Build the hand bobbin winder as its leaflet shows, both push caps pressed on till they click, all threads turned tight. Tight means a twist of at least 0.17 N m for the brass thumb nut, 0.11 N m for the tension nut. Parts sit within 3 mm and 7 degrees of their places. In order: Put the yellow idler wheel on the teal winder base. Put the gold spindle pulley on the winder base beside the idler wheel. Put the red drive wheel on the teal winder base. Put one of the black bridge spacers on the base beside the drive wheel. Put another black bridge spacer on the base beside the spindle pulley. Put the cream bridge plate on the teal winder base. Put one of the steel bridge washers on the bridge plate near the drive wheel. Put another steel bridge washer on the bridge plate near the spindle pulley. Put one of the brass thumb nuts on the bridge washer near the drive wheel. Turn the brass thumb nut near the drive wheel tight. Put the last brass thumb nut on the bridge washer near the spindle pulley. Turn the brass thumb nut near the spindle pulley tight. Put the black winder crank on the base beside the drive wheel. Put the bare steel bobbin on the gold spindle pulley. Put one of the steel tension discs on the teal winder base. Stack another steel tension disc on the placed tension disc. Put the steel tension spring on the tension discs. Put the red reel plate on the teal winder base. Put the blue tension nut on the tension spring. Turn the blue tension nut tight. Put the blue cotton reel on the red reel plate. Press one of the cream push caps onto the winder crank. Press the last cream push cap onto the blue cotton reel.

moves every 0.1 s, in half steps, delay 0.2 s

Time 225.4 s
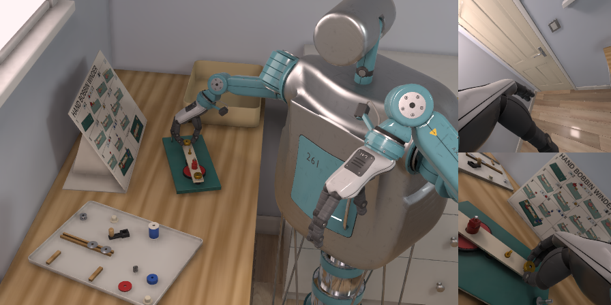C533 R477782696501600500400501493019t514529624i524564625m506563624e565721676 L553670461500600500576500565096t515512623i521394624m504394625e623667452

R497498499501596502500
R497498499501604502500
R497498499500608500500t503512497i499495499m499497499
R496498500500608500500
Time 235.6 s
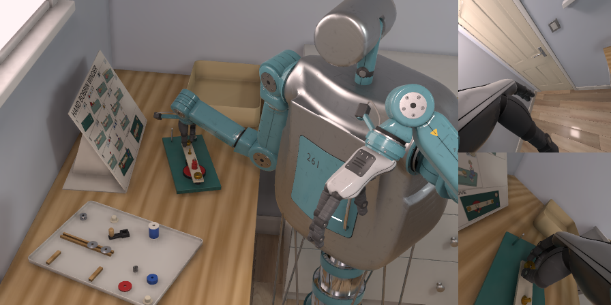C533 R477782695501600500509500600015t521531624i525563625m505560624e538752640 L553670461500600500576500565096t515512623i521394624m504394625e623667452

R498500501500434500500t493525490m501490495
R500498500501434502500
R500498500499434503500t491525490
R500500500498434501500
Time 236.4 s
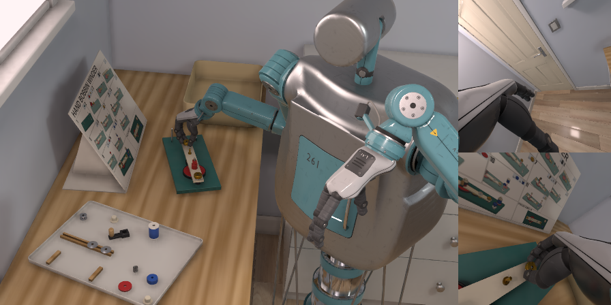C533 R477782695500600501419500558016t514531624i524561625m506563625e566738658 L553670461500600500576500565096t515512623i521394624m504394625e623667452

R500500504500434500500
R500500504498434501500
R500500504498434501500
R499500503500434500500
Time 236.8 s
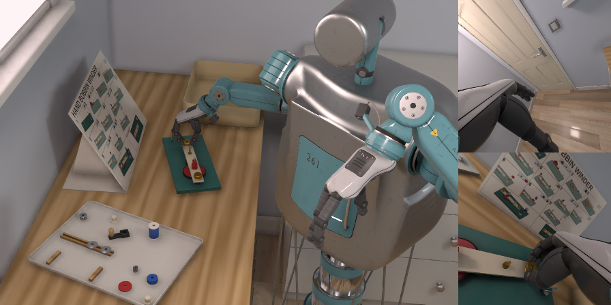C533 R477782695500600501402500520016t514531624i524561625m506563625e569729668 L553670461500600500576500565096t515512623i521394624m504394625e623667452

R497500504502434499500e463478532
R497500504499432498500
R497500504499432498500
R497500502500434500500
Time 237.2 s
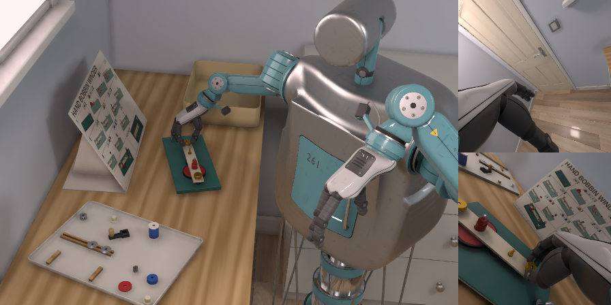C533 R478782695500600501404500472016t514531624i525561625m506563625e565720677 L553670461500600500576500565096t515512623i521394624m504394625e623667452

R497500502500434500500
R497500502500432500500
R497500502500432500500
R496500500501434497500
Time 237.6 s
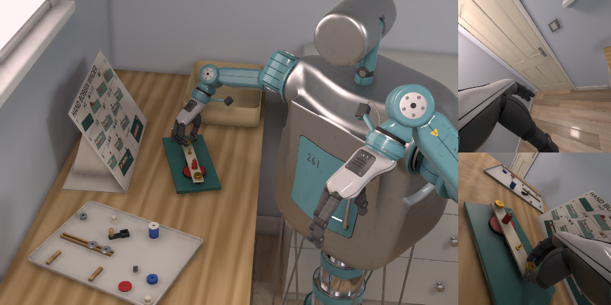C533 R478782696499600500428499431016t514531624i525561625m506563625e555718682 L553670461500600500576500565096t515512623i521394624m504394625e623667452

R496500500501434497500
R496500500499432498500
R496500500500436500500
R495500498502460499500
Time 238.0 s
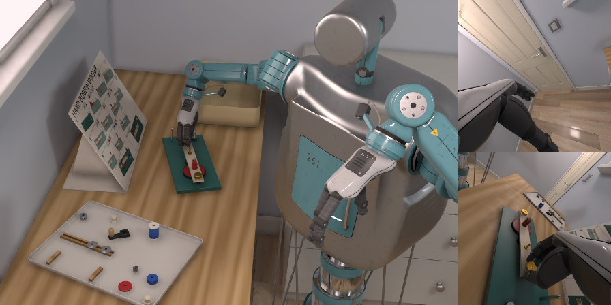C533 R478782696499600500468500405016t514531624i525561625m506563625e541715685 L553670461500600500576500565096t515512623i521394624m504394625e623667452

R495500498501484497500
hold
hold
Rt500526490i497488496
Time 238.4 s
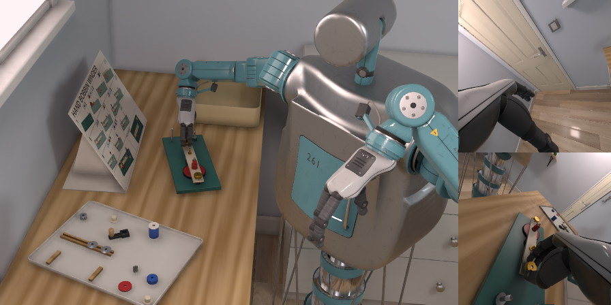C533 R478782696500600500492500400016t514531624i525561625m506563625e532713685 L553670461500600500576500565096t515512623i521394624m504394625e623667452

R496500497500500500500t500514496i498494498m500492497
Rt499500500i500499500m500499500
Rt500499500i500501500m500501500
Rt499499500i500502500m500502500
R497500499501526497500t499501500i500500499m500501500
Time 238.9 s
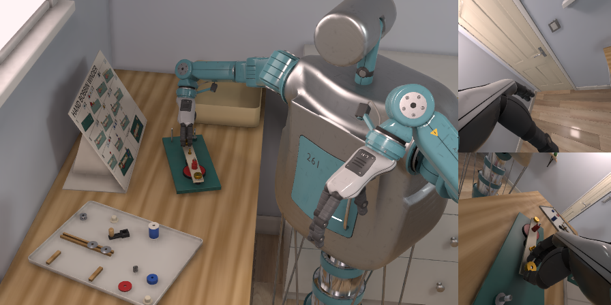C533 R477782696499600500492500400018t515529624i525561625m506563625e532713685 L553670461500600500576500565096t515512623i521394624m504394625e623667452

R500500500501572497500t499501499i500500499m500501500
R503500501500606500500t500496499i500505500m500505500e610522489
R504500500500618500500i499507500m500504500
R502500499498616501500t502495500i499506501
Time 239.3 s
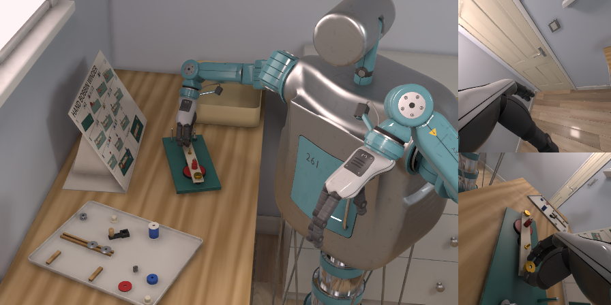C533 R477782696500600501460501408021t513528624i525563624m506565625e538715685 L553670461500600500576500565096t515512623i521394624m504394625e623667452

R502500499498610501500t501498500e594534454
R500500500499602503500t501500501i500500501m501501500
R499500498501592502500i500499500e556528457
R501500497500588500500
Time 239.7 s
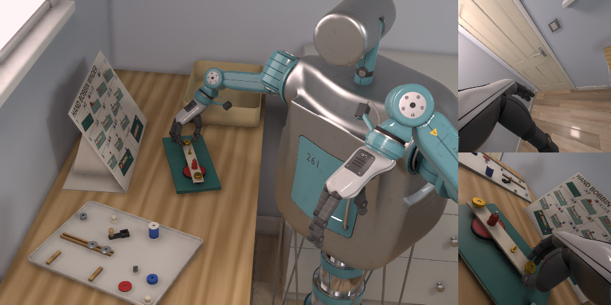C533 R477782696501600500406501466031t515523624i524570625m506569625e560720679 L553670461500600500576500565096t515512623i521394624m504394625e623667452

R499500498498592501500
R499500498500600500500
R500500500500612500500e469596407
R498502501500618500500
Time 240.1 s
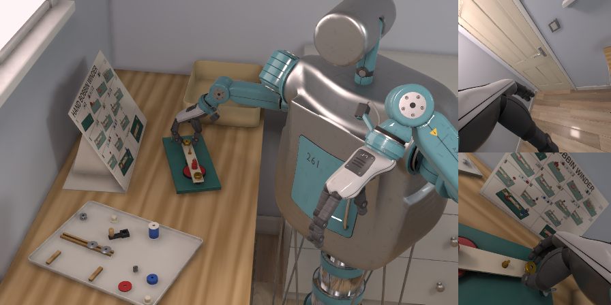C533 R477782695500600500409501540030t515524624i524569625m507569625e568731665 L553670461500600500576500565096t515512623i521394624m504394625e623667452

R500502500502620499500
R500502500501620497500t500505500i500495500m500495500
R500502500501620497500
R500502500501620497500t500505500i500495500e372524455
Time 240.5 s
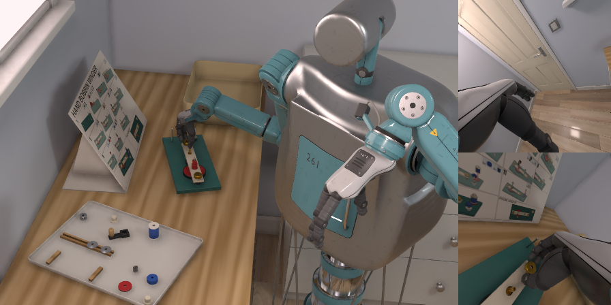C533 R477782696499600500471500596029t515525625i524568625m507569625e552749647 L553670461500600500576500565096t515512623i521394624m504394625e623667452

R500500500501620497500t500505500i500495500m500495500
R499500498t500501500i499500500m499500500e416500476
R499500498501478497500t501506498i499498499m499498499
R502502499499408498500t501510497i499496499m499495498
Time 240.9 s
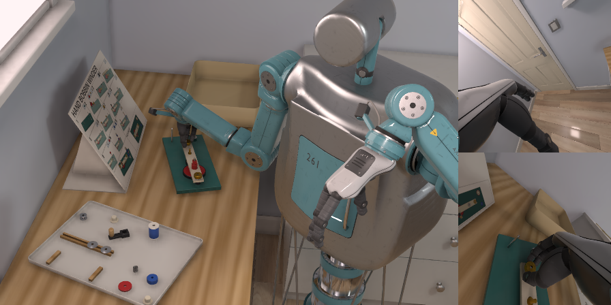C533 R477782696499600501543500590020t515529625i524563626m507564626e529752639 L553670461500600500576500565096t515512623i521394624m504394625e623667452

R502500499499382498500t501512496i499494498m500494497
R502500499499380498500m500495498e624470554
R500500500500380500500t499512497i499493498m500494498
R503500501498378501500
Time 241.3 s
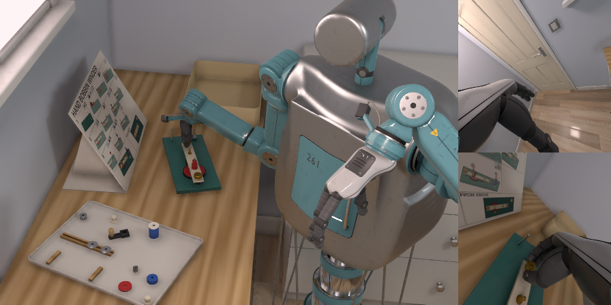C533 R477782695501600500471500596018t516531624i524563625m506563625e551750645 L553670461500600500576500565096t515512623i521394624m504394625e623667452

R503498501498378501500
R501498502498384501500
R501500502498394501500
R501500502498404501500e494428572
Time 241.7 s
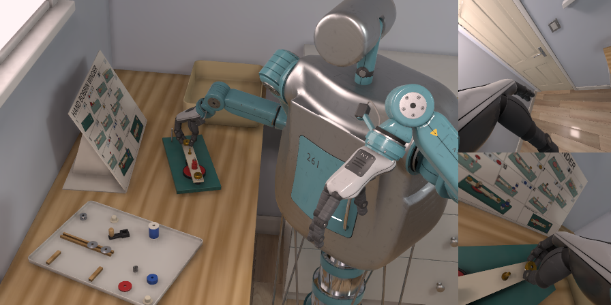C533 R477782695501600501408500540017t516531624i524562625m506563625e568733664 L553670461500600500576500565096t515512623i521394624m504394625e623667452

R499500503498410501500e473458550
R499500503498410501500
R499500503500404500500
R498500501500394500500
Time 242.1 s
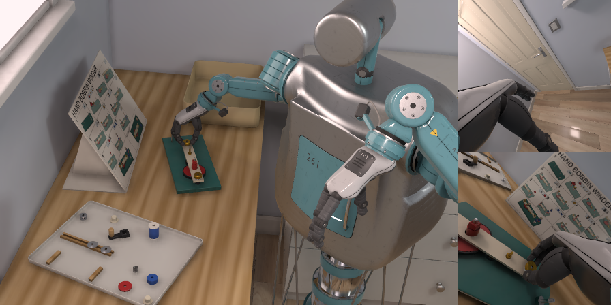C533 R477782695500600500403500474017t516531624i524562625m506563625e564722676 L553670461500600500576500565096t515512623i521394624m504394625e623667452

R498500501500386500500t498512497
R498500501500382500500
R497500499499380498500
R496498500499406498500
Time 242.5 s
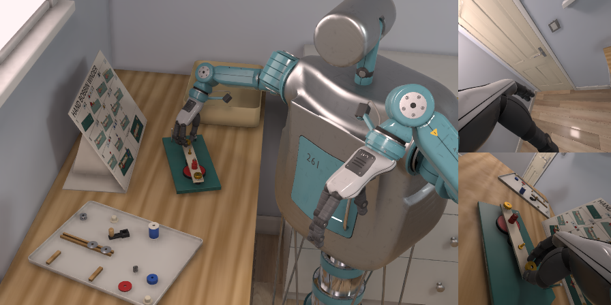C533 R478782696499600501442500419017t515531624i524562625m506563625e551718682 L553670461500600500576500565096t515512623i521394624m504394625e623667452

R496498500499452498500
hold
R497500499500498500500
hold
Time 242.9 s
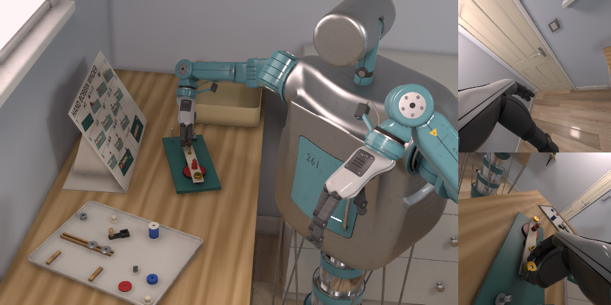C533 R477782696500600500491500400018t515530625i524562625m506563625e532714685 L553670461500600500576500565096t515512623i521394624m504394625e623667452

Rt499509497i499497499m500496498
Rt500503499i500499499m500499499
R497500499500508500500t500499500i500501500m500501500
R497500499500546500500t500499500i500501500m500501500
R497500499500590500500t500498500i500502500m500502500
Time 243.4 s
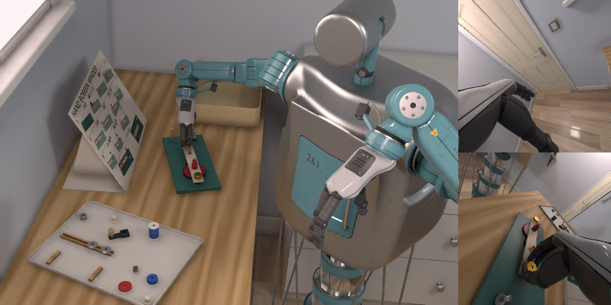C533 R477782696500600500490500401019t515529624i524563625m506564625e532714685 L553670461500600500576500565096t515512623i521394624m504394625e623667452

R502498499500614500500t500498500i500502500m500503500
R503498501498618501500t500495500i500505500m500505500
R501498502498614501500t500497500
R500500500498608501500
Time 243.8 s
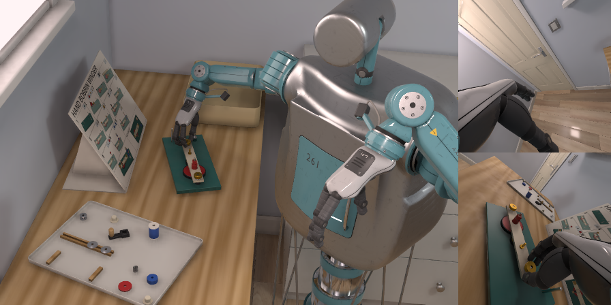C533 R477782696501600501426501433025t515526625i524566625m506567625e553720681 L553670461500600500576500565096t515512623i521394624m504394625e623667452

R499500498501596502500
R499500498501588502500
R499500498499590503500e532542450
R499500498498596501500
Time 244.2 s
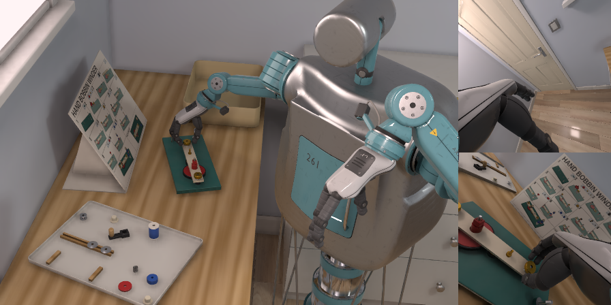C533 R477782696501600501400501490030t515524625i524569625m506569625e565722676 L553670461500600500576500565096t515512623i521394624m504394625e622667452

R499500498500606500500e482592411
R500500500502616499500
R500500500502620499500
R498502501500620500500t501505500i500498501m500498501
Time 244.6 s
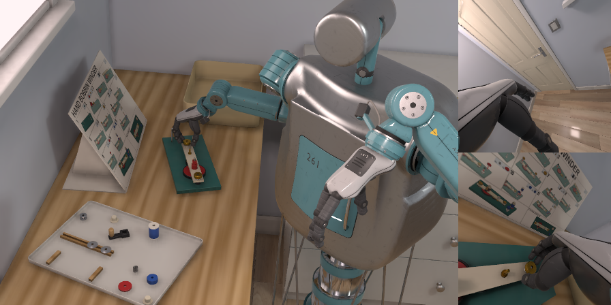C533 R477782695500600500426500567030t515524625i524569625m506569625e565740657 L553670461500600500576500565096t515512623i521394624m504394625e623667452

R498502501499620498500t501507500i500496501m500493501
R500502500501620497500i500495500m500496500
R499502498501620497500t500506500i500493500m500494500e369516463
R499500498501604497500t500503499i500497499m500499499
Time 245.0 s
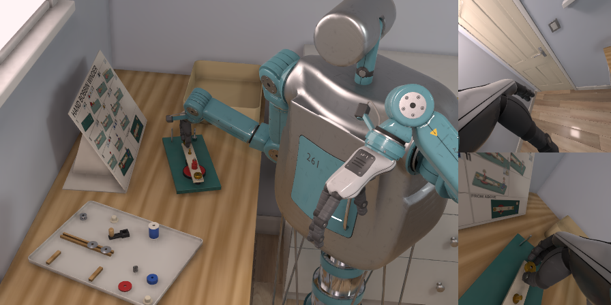C533 R477782696499600500503500600022t515528625i524565626m506565626e542752642 L553670461500600500576500565096t515512623i521394624m504394625e623667452

R500500500500524496500t501507498i499497499m500497499e464500488
R500500500498438497500t502512496i499495498m500494497
R502500499499392498500t502513496
R502500499500380500500t501513496i499493498m500493498e627480546
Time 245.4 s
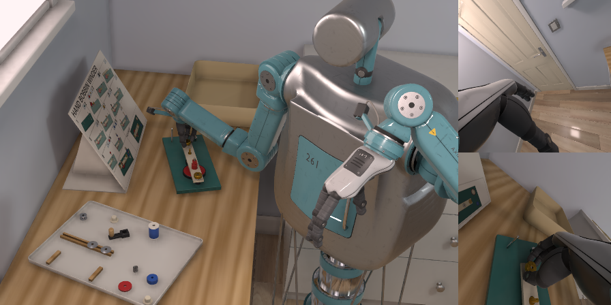C533 R477782696500600500533500595019t515530624i524563625m506564625e530752639 L552670461500600500576500565096t515512623i521394624m504394625e623667452

R500500500500378500500m500494498
R500500500500380500500
R500498500498380501500
R500498500498380501500
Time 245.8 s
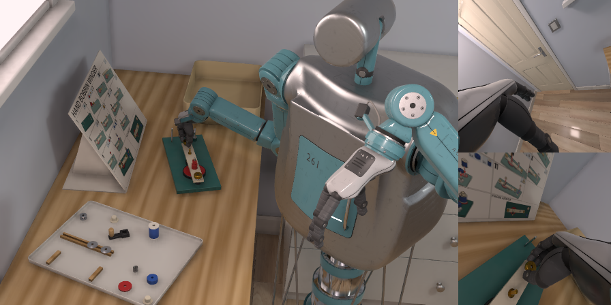C533 R477782695501600501451500587018t516531624i524563625m506563625e554748647 L553670461500600500576500565096t515512623i521394624m504394625e623667452

R500500500498388501500
R500500500498398501500e509412586
R501498502498406501500e482440563
R500498500498412501500
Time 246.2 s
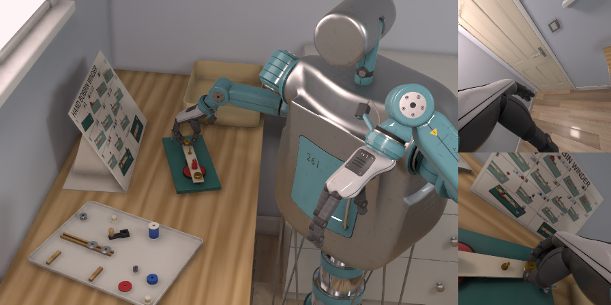C533 R477782696501600501401500514018t516531624i524563625m506563625e568727670 L553670461500600500576500565096t515512623i521394624m504394625e623667452

R498500501498408501500e446474542
R498500501500400500500t499512496
R498500501500390500500
R498500501500384500500
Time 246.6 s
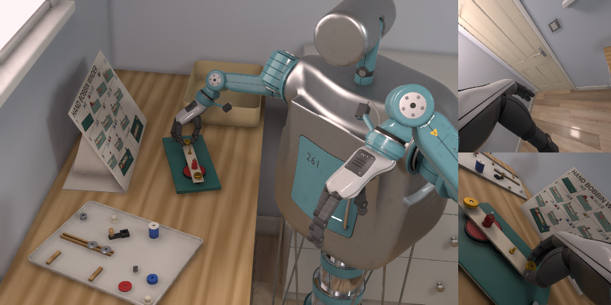C533 R477782696500600500410500457018t516531624i524563625m506563625e562721677 L553670461500600500576500565096t515512623i521394624m504394625e623667452

R497500499500380500500
R497500499502388499500
R497498499501428497500
hold
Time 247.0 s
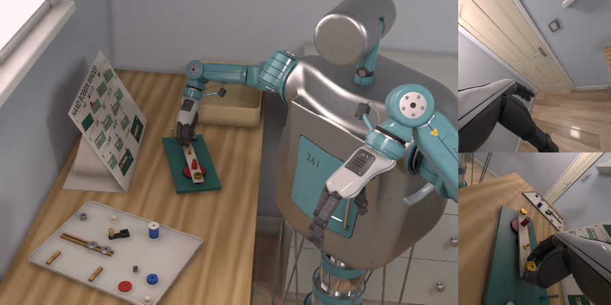C533 R477782696499600500480500402018t516530624i524563625m506563625e535715685 L553670461500600500576500565096t515512623i521394624m504394625e623667452

hold
hold
R499500498500548500500
R499500498500594500500
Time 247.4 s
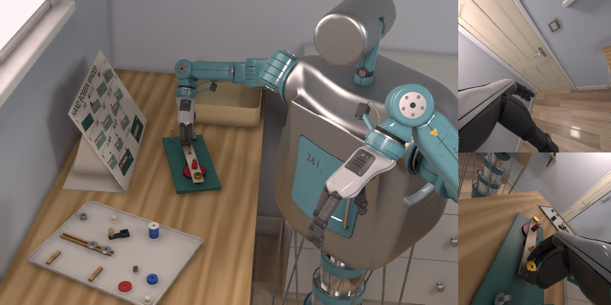C533 R477782696500600500492500400018t516530624i524563625m506563625e531714685 L553670461500600500576500565096t515512623i521394624m504394625e623667452

R500500500500618500500
R500500500500618500500
R500498500501614502500
R501498502501606502500
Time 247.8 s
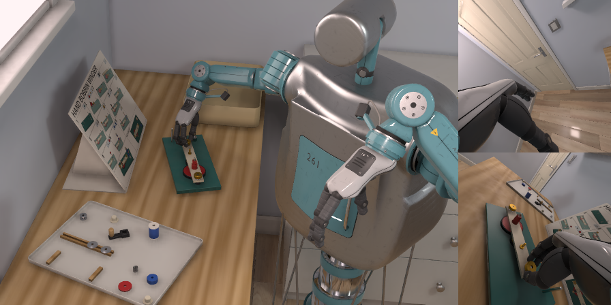C533 R477782696501600500426501433018t514530624i524562625m506563625e553720681 L553670461500600500576500565096t515512623i521394624m504394625e623667452

R498500501499596503500
R498500501498590501500
R500498500498590501500e529540454
R500500500500596500500
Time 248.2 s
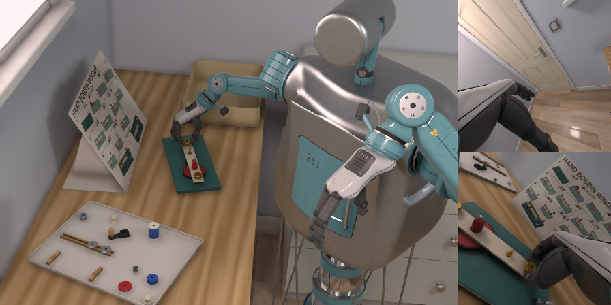C533 R477782696501600500400501498018t514530624i524562625m506563625e567723674 L553670461500600500576500565096t515512623i521394624m504394625e623667452

R498500501500606500500e483590413
R499500503500616500500
R501500502500620500500
R501500502502620499500
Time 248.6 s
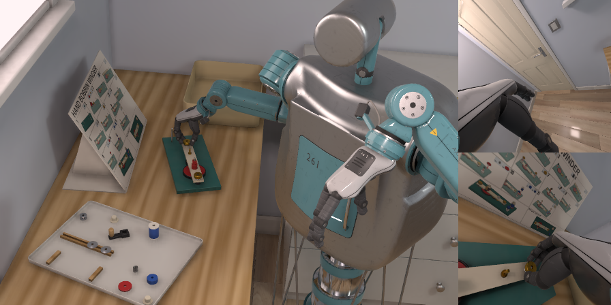C533 R477782695500600499419500558018t514530624i524562625m506563625e567735663 L553669461500600500576500565096t515512623i521394624m504394625e623667452

R501500502501620497500
R501500502501620497500t502510498i499497499m500495498e374532451
R501500502501620497500t501503500i500499500m500498500
R500498500501604497500t500499500i500501500m500501500
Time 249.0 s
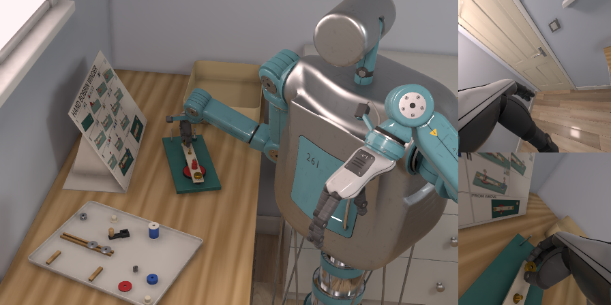C533 R477782696499600500503500600018t514530624i524562625m506563625e543751643 L553670461500600500576500565096t515512623i521394624m504394625e623667452

R501500497499524498500i500502500m500502500
R501500497499438498500t500499500i500502500m500502500
R502500499501392497500t500498500i500503500m500502500
R502500499501380497500t500496500i500504500m500504500
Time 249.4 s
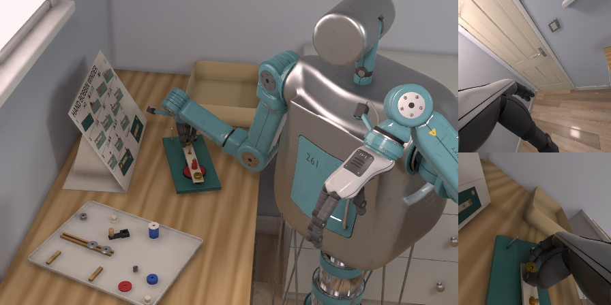C533 R477782696499600500524500597022t514528624i524564625m506565625e536752640 L553670461500600500576500565096t515512623i521394624m504394625e623667452

R500502500499378498500i500503500
R500502500498380501500t501498500i500503500
R502500499498380501500
R503500501498380501500t501500500
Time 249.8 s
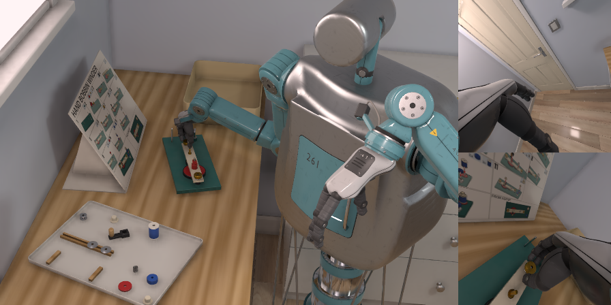C533 R477782695501600501442500581029t514524624i524568625m506569625e559745651 L553670461500600500576500565096t515512623i521394624m504394625e623667452

R501500502498388501500t501500500i500501500
R501498502498398501500e511408590
R499498503498406501500
R499500503498412501500e465454552
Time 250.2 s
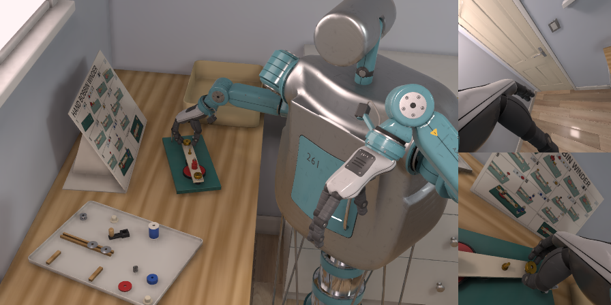C533 R477782695501600501403500523030t515524624i524569625m506569625e568731666 L553670461500600500576500565096t515512623i521394624m504394625e623667452

R499500503498408501500
R499500503498400501500t500502500i500497500m500497500
R498500501500390500500t500505500i500495500m500495500
R497500499500384500500m500495500
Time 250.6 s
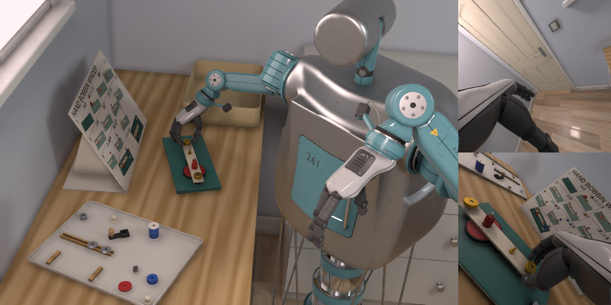C533 R477782696500600501410500457030t515524624i524569625m506569625e562720678 L553670461500600500576500565096t515512623i521394624m504394625e623667452

R498500501499382498500t500504500i500495500m500495500
R498498501499396498500t500499500i500495500m500495500
R500498500501476497500t500504499i500499499m500498499
R502500499501564497500t501509497i499497498m500497498
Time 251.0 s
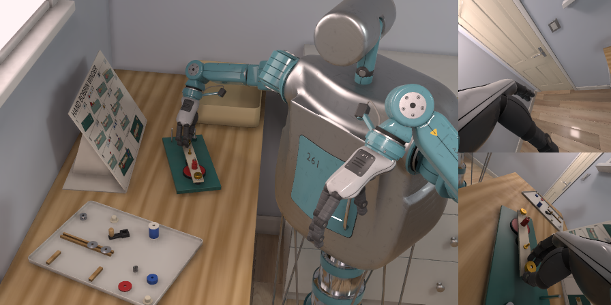C533 R477782696499600500470499405021t515528624i524564626m506563626e541716684 L553670461500600500576500565096t515512623i521394624m504394625e623667452

R505502502502610499500t501513497m500497498
R503500501500618500500t502512497i499496499m500496498
R502498499500614500500t503511497m500495498
R501498497498608501500i499494499m500494497e588522460
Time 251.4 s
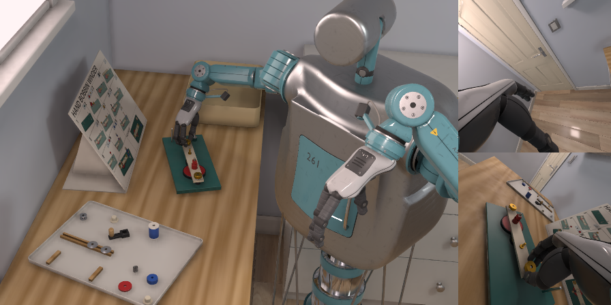C533 R477783696500600501433501425018t514530624i524563625m506563625e547717683 L553670461500600500576500565096t515512623i521394624m504394625e623667452

R502498499499598503500e566532454
R501498497501590502500
R501498497500592500500
R499500498501598502500
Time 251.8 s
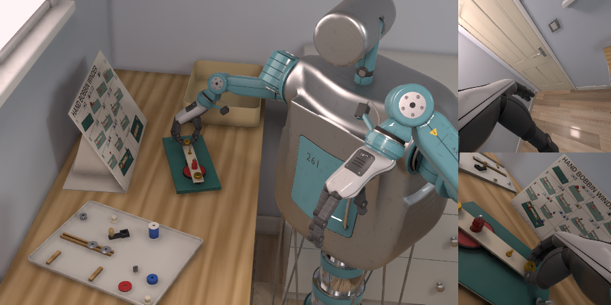C533 R477782696501600500401501490018t514530623i524563625m507563625e565723675 L553670461500600500576500565096t515512623i521394624m504394625e623667452

R498500497501608502500
R498498497501616502500
R499498498500620500500t504511497m499494498
R497498499500620500500
